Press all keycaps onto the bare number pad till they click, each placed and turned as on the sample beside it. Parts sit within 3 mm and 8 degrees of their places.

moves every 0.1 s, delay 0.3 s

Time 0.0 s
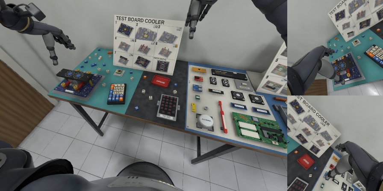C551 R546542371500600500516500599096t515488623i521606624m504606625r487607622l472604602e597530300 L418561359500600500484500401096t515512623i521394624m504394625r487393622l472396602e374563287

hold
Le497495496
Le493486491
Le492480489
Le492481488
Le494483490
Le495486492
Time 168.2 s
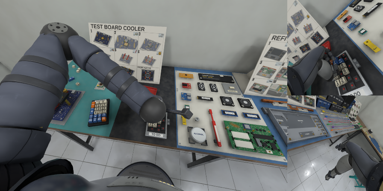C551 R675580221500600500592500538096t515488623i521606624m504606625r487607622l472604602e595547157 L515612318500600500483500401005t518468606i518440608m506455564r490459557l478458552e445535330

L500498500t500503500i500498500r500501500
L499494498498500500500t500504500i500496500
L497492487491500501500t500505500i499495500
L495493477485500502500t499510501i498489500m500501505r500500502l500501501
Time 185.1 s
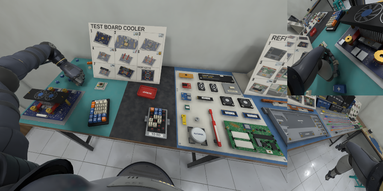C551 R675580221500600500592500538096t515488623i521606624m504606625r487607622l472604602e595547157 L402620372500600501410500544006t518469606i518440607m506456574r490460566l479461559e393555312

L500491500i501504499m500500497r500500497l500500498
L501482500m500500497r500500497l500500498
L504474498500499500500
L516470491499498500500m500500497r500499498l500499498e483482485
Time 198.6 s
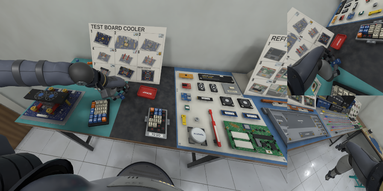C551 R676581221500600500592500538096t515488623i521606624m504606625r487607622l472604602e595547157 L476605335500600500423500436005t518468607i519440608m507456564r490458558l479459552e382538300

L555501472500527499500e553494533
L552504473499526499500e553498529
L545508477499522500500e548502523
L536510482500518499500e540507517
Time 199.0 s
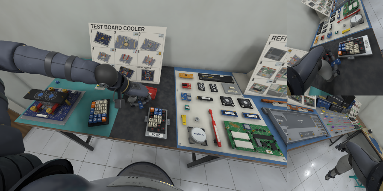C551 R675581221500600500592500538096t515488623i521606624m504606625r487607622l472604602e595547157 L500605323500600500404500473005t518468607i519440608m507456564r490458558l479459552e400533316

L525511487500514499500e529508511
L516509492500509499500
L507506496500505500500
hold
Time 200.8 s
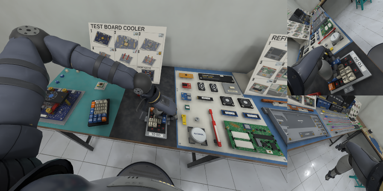C551 R675580221500600500592500538096t515488623i521606624m504606625r487607622l472604602e595547157 L524612310501600500402501517005t517468606i519440608m507456564r490458557l479459552e427536328

Lt500502500i500498500
Lt500501500i500499500
L500497500t500502500i500498500
L498494501501500502500t499506500i499493500m500500502r500501501l500500501
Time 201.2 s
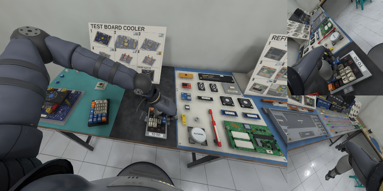C551 R675580221500600500592500538096t515488623i521606624m504606625r487607622l472604602e595547157 L524613310501600500402501517006t517468606i518439608m507456564r490458557l479459552e427537328

L487492503502500509500t499511501i498489499m500501505r500500502l500501502
L477492504502500515500m500501507r500501506l501503503
L482495503502500511500t500505500m500500506l501503503
L493498501501500505500m500500504r500500504l501502503
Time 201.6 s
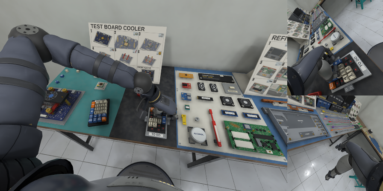C551 R675580221500600500592500538096t515488623i521606624m504606625r487607622l472604602e595547157 L523611310498600501402498517013t517473606i518434608m507456566r490458558l478459553e427536328

Lm500500503r500500502
Lr500500502
Ll500499501
L500500500r500500502
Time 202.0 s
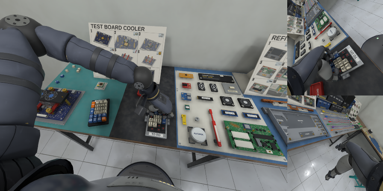C551 R675580221500600500592500538096t515488623i521606624m504606625r487607622l472604602e595547157 L517610311485599503403484517023t517480607i517427607m507456573r490459563l479462557e427530327

Lr500501501l500499501
hold
Ll500500501
L500504500
L501508500
L500511500
L499513501e501505502
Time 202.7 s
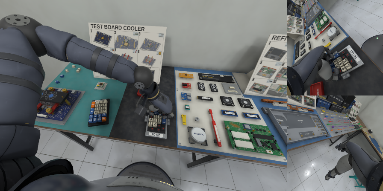C551 R675580221500600500592500538096t515488623i521606624m504606625r487607622l472604602e595547157 L517610311485599503403484517023t517480606i517427607m507457574r490460566l479461559e427530327

L497515501499500500500e500507502
L496517500i499497503e502507502
L495516501i499496505
Li498495507
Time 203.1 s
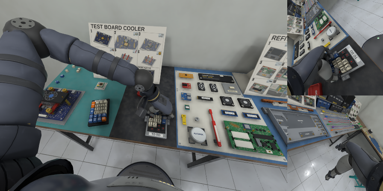C551 R675580221500600500592500538096t515488623i521606624m504606625r487607622l472604602e595547158 L517613312486599503403486517022t517480606i517429605m507457574r490460566l478462559e428532328

L494514500i498494509
Li498492510
hold
L494513500i497490510
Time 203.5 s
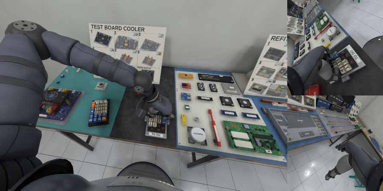C551 R675581221500600500592500538096t515488623i521606624m504606625r487607622l472604602e595547158 L518614312488599502402488517021t517480606i518431602m507457574r490460566l478462559e427534328

L495502500i497489510
L497491501500500503500t501496500i499498507
L501486502500496495500t500495500i500504501
L502485505499490487500t500495500i501504497
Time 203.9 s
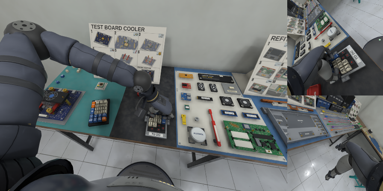C551 R676581221500600500592500538096t515488623i521606624m504606625r487607622l472604602e595547158 L518613312489599502402489517021t517480606i517431604m507457574r490460566l478462559e427533328

L486486510499483490500t500496500i501504497
L466489517500477496500i501503499
L451493524500470499500e448497473
L443498528500465500500t500501500i500501500e445503467
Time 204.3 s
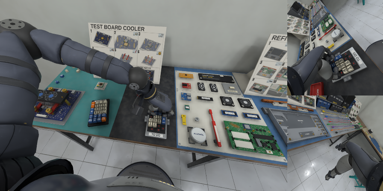C551 R675581221500600500592500538096t515488623i521606624m504606625r487607622l472604602e595547157 L518608312497600500401497510017t517475606i517431609m507457574r490460566l478462559e420533326

L441499529500463501500t500500499i500503498m500500499r500500499l501499500
L440500529500463501500t501499500i500500499m499500500r500500501
L440501530500463501500t500499499i500502499r500499500
L439501530500463501500t500499500i500499501m500500501r500500501l500500501e466512463
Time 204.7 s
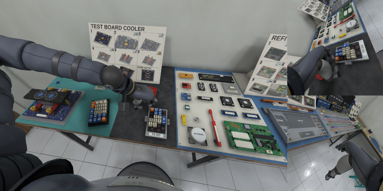C551 R675580221500600500592500538096t515488623i521606624m504606625r487607622l472604602e595547157 L500605322501600500405501468013t517473607i518434608m507457574r490460566l478462559e399533315

L439500530500463501500e472509465
L440500530500463501500e477509469
L440500530500463501500e484509475
L439500530500463501500e489507480
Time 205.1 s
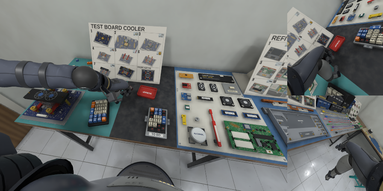C551 R676580221500600500592500538096t515488623i521606624m504606625r487607622l472604602e595547157 L474605335501600500436501423011t517472606i518435607m506457574r490460566l479461559e381539298

L439501531500463501500e491505485
L439501531500463501500e497503493
L440500530499463501500
L440500530499463501500
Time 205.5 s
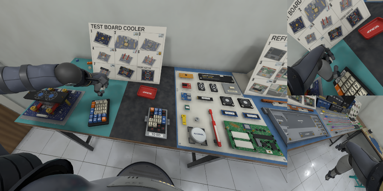C551 R675580221500600500592500538096t515488623i521606624m504606625r487607622l472604602e595547157 L448604348501600501486501401011t517472606i518434608m506457575r490460567l479461560e373542286

L439500530500463501500
L439501530500463501500
L440501531499463501500e510492518
L441500531499463501500
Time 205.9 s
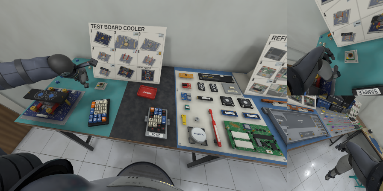C551 R675580221500600500592500538096t515488623i521606624m504606625r487607622l472604602e595547157 L422605361501600501539500408011t517472606i518434608m506457575r490460567l479461560e371544284

L441499531500463501500
L442502530500463501500
L448505527500467500500
L458508522500473500500e524503531
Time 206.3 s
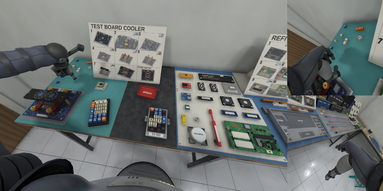C551 R676580221500600500592500538096t515488623i521606624m504606625r487607622l472604602e595547157 L396605374500600500582500442011t517472606i518434608m506457575r490460567l479461560e375542291

L471510516500480501500e522503525
L482509511500487501500
L492506505500493500500
hold
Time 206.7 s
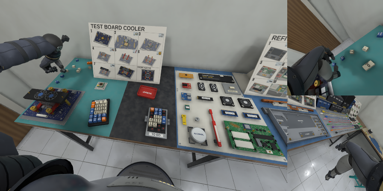C551 R676580221500600500592500538096t515488623i521606624m504606625r487607622l472604602e595547157 L374607385500600500599500487011t517472606i518434608m506457575r490460567l479461560e384542303

L500500500
hold
hold
hold
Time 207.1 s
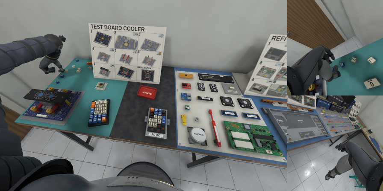C551 R675581221500600500592500538096t515488623i521606624m504606625r487607622l472604602e595547157 L369610387500600500600500500011t517472606i518434608m506457575r490460567l479461560e388544308

hold
L501508502
L501517504500501500500
L501522505
L500521503t500496500i500504500
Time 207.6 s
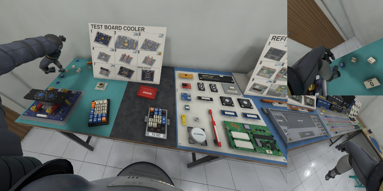C551 R675581221500600500592500538096t515488623i521606624m504606625r487607622l472604602e595547157 L369610388500600500600500500011t517472606i518434608m506457575r490460567l479461560e388544308

L500516501i500505500
L500509500t500496500i500505500
L501504500i500505500
Lt500498500i500505500
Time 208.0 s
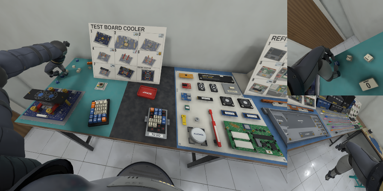C551 R675581221500600500592500538096t515488623i521606624m504606625r487607622l472604602e595547157 L369619389500600500600500499009t517470606i518436608m506457575r490460567l479461560e391548310

Lt500502500i500501499
Lt501499499i501503498m500500498r500500498l500500498
Lt501498498m500500497r500500497
Lt501496499i501504499m500500497r500500497l501500497
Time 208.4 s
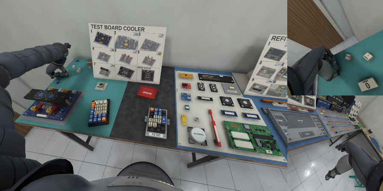C551 R675581221500600500592500538096t515488623i521606624m504606625r487607622l472604602e595547157 L369620389500600500600500499005t517468607i518440609m506457575r490460567l479461560e391549311

Lm500500497r500500497
L500496500m500500497r500500497l501499497
L500491500500501500500i500504498m500500497r500500497
L501482500500504500500m500500497r500500497l500500498
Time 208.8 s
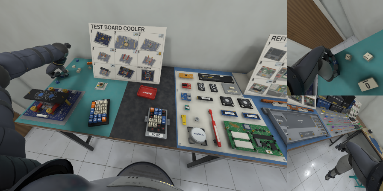C551 R675581221500600500592500538096t515488623i521606624m504606625r487607622l472604602e595547157 L369620389500600500600500499005t518468606i519440608m506457571r490460564l479461557e391549311

L504474498500508500500m500500497r500499497l500500498
L516470492500516500500e481481479
L531471487500524500500t499497498m500499498l500499499
L545482481500530500500
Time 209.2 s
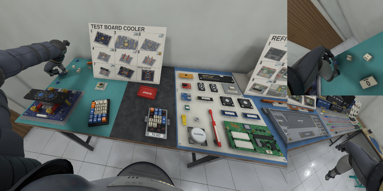C551 R676581221500600500592500538096t515488623i521606624m504606625r487607622l472604602e595547157 L370615389500600500600500494005t518468607i518440608m507457568r490460560l479460554e390547309

L554493477500532500500m500499498r500499499l500499499
L558499475499533500500
L559500476499534499500e488500481
L559500476500534499500e490499483
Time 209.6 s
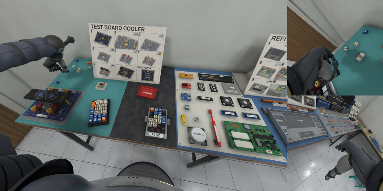C551 R675581221500600500592500538096t515488623i521606624m504606625r487607622l472604602e595547157 L384605383499600501591501459005t518468607i518440608m506456565r490459558l479459553e380541299

L559500475500534499500
L559501475499534500500
L559501475499534500500
L559501476499534499500
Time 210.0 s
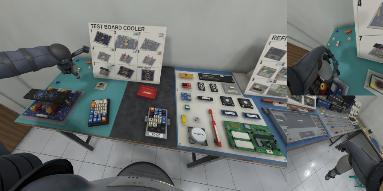C551 R675580221500600500592500538096t515488623i521606624m504606625r487607622l472604602e595547157 L410604372499600501560501420005t518468606i518440608m507455564r490458558l478459552e375541290

L558501476499534499500e503498505
L559501475500534499500e507494510
L559501475500535499500e510493514
L559501476499535499500
